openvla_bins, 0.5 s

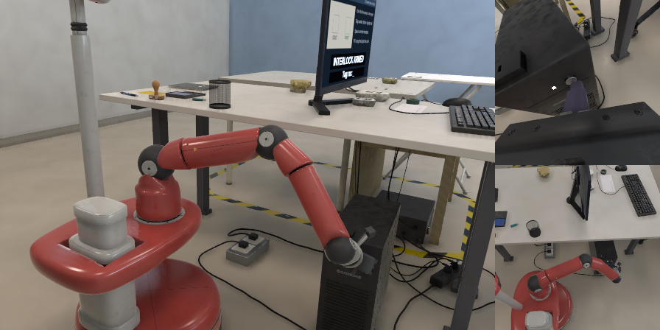R 354 298 1187, 51 35 79, 72 32 -61, 0. Camera 992, 3 -95 -31

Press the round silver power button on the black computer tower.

131 127 133 129 129 128 0
